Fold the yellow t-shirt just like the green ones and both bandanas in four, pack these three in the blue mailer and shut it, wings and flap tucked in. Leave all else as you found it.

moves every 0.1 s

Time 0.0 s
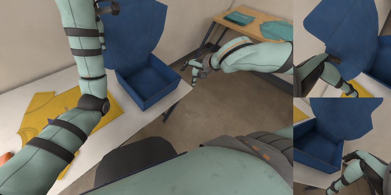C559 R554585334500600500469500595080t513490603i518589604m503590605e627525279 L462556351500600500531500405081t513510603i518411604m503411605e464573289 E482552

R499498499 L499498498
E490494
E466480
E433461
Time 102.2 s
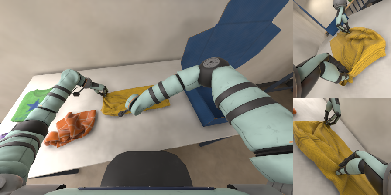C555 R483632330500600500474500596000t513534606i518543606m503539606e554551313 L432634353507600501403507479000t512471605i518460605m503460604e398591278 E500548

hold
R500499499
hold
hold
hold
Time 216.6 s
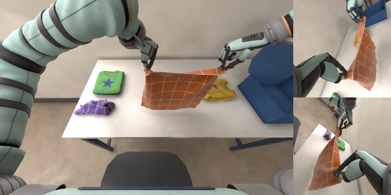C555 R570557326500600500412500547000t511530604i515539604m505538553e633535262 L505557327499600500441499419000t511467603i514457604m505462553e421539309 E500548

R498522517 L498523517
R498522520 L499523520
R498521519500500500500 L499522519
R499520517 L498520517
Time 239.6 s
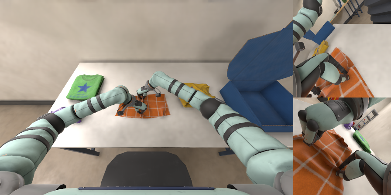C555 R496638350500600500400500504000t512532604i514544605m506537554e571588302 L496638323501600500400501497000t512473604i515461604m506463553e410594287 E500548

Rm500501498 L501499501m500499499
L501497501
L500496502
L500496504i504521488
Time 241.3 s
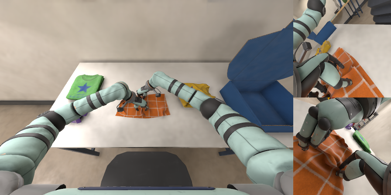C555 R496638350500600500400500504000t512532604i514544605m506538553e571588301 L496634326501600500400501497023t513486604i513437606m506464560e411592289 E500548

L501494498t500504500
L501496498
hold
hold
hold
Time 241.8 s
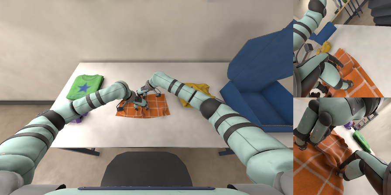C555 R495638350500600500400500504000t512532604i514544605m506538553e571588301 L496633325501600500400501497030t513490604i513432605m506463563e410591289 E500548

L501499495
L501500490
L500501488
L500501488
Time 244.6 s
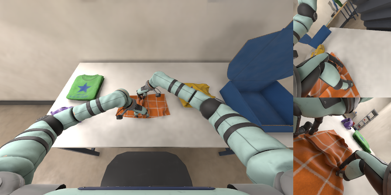C555 R495638350500600500400500504000t512532604i514544605m506538553e571588301 L496638316501600500400501503030t513490604i513432605m506463563e409595285 E500548

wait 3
Lt500495500i500505500
Lt500494500
Li500505500
Li500504500
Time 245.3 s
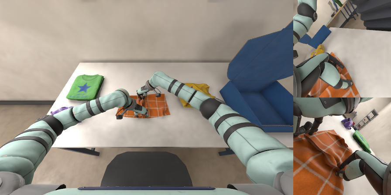C555 R496638350500600500400500504000t512532604i514544605m506538553e571588302 L496638316501600500400501503025t513487604i513436605m506463563e409595285 E500548

Lt500495500i500504500
Li500504500
Li500504500
Lt500495500i500504500
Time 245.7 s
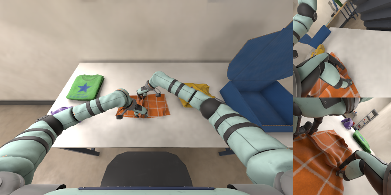C555 R496638350500600500400500504000t512532604i514544605m506538553e571588302 L496638316501600500400501503021t513486605i513441605m506463563e409595285 E500548

Li500504500
Lt500495500i500504500
Lt500495500i500504500
Lt500494500i500505500
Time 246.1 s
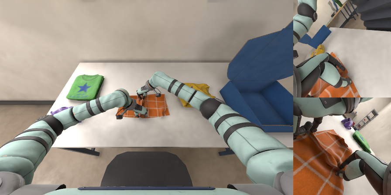C555 R496638350500600500400500504000t512532604i514544605m506538553e571588302 L496638316501600500400501503016t512483605i513446605m506463563e409595285 E500548

Lt500494500i500505500
Lt500494500i500505500
Lt500493500i500505500
Lt501493500i501505500
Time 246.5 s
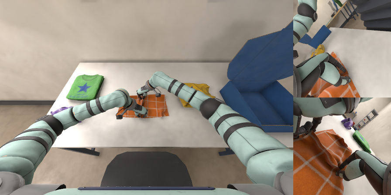C555 R496638350500600500400500504000t512532604i514544605m506538553e571588302 L496638316501600500400501503008t512478605i513452606m506463563e409595285 E500548

Lt501493500i501506500
Lt501493499i501506499
Lt501493500i501506499
Lt500493499i500505498
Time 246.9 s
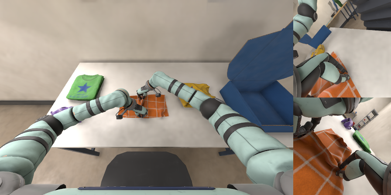C555 R496638350500600500400500504000t512532604i514544605m506538553e571588302 L496638316501600500400501503000t513472605i514458605m506463563e409595285 E500548

Lt500494500i500503499
Lt500496499i500501500
Lt501489496i501509497m500500498
Lt502480492i503518492m500500497
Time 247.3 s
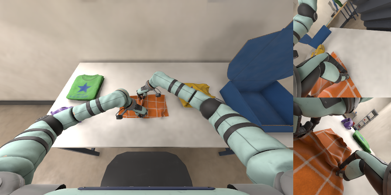C555 R496638350500600500400500504000t512532604i514544605m506538553e571588302 L496638316501600500400501503000t512470605i514458605m506463562e409595285 E500548

Lt503476490i504522489
Li504521489m500500497
Lt503475490m500500497
hold
Lm500500497
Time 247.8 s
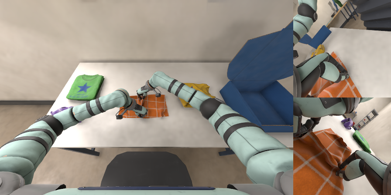C555 R496638350500600500400500504000t512532604i514544605m506538553e571588301 L496638316501600500400501503000t513469605i515460605m506463558e409595285 E500548

R501500499 L501500499i504521488
R501496499 L501496499m500500497
R501490499 L501490499i504522488
R500483499 L500483499m500500498
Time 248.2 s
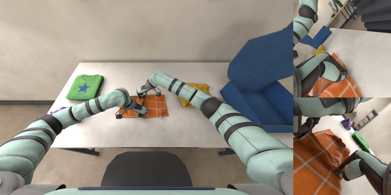C555 R496636350500600500400500504000t512532604i514544605m506538553e571587301 L496636316501600500400501503000t512468605i514459605m506463554e408594285 E500548

R500479499 L500479499m500499498
R500477498 L500477498
R501477498 L500478498
R501478499 L500478499
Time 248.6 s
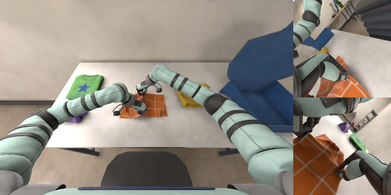C555 R496626350500600500400500504000t512532604i514544605m506538553e574583303 L496626316501600500400501503000t512468605i515459605m506462552e407589288 E500548

R500480499 L500480499
R500485499 L500485499
R501490499 L500490499
hold
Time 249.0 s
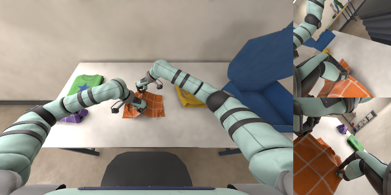C555 R496621350500600500400500504000t512532604i514544605m506538553e575580305 L496621316501600500400501503000t512468605i515459605m506462552e406585290 E500548

R500497499
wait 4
L501498499
hold
R501495499 L500495499
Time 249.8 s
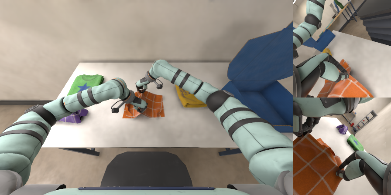C555 R496621350500600500400500504000t512532604i514544605m506538553e574580305 L496621316501600500400501503000t512468605i515459605m506462552e406585290 E500548

R501489499 L500489499
R500480499 L500480499e501492506
R500472499 L501472499
R501467499 L501468499
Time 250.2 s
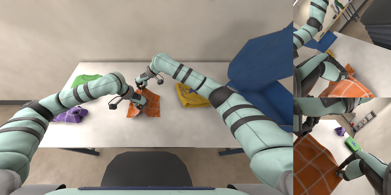C555 R496611350500600500400500504000t512532604i514544605m506538553e576576306 L496611316502600500400502503000t512468605i515459605m506462552e406581293 E500548

R500466499 L500466499
R500467499 L500466498
R500466498 L500467499
R501471498 L500472499
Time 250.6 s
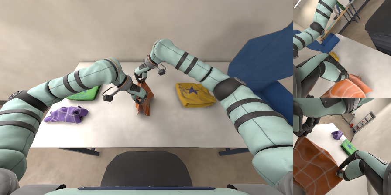C555 R495597350500600500400500504000t512532604i514544605m506538553e576568309 L496597316501600500400501503000t512468605i515459605m506462552e405571297 E500548

R501479499 L501479499
R500487499 L501487499
R500494499 L500494499
hold
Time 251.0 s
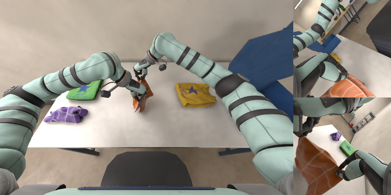C555 R495593350500600500400500504000t512532604i514544605m506538553e576564310 L496593315501600500400501503000t512468605i515459605m506462552e405567298 E500548

hold
hold
hold
hold
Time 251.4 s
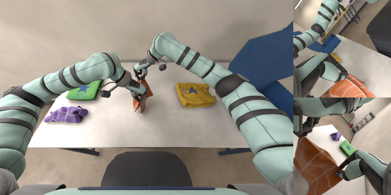C555 R495593350500600500400500504000t512532604i514544605m506538553e576564310 L496593315501600500400501503000t512468605i515459605m506462552e405567298 E500548

hold
hold
hold
hold
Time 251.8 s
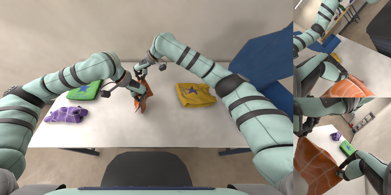C555 R495593350500600500400500504000t512532604i514544605m506538553e576564310 L496593315501600500400501503000t512468605i515459605m506462552e405567298 E500548

hold
hold
hold
hold
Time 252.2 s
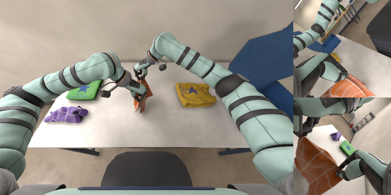C555 R495593350500600500400500504000t512532604i514544605m506538553e576564310 L496593315501600500400501503000t512468605i515459605m506462552e405567298 E500548

hold
hold
hold
hold
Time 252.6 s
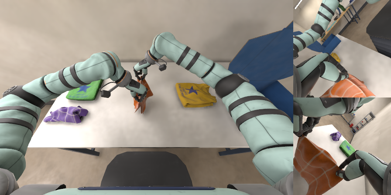C555 R495593350500600500400500504000t512532604i514544605m506538553e576564310 L496593315501600500400501503000t512468605i515459605m506462552e405567298 E500548

hold
hold
hold
hold
